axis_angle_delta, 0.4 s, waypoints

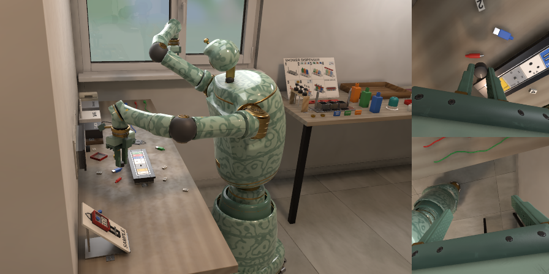R 254 -570 296, 0 0 -100, 0 -100 0, 110. L 604 99 81, 2 0 -100, -79 -62 -1, 23. Base. Camera 714 1463 789, -29 -87 -40, -95 29 5

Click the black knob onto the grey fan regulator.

right position: 0.0 0.0 0.0; rotation: -0.57 -0.82 -0.03 0.1
left position: -5.1 -1.1 -0.1; rotation: 0.02 0.01 -1.00 42.1; gripper: 1.3
base: 0.0 0.0 0.0
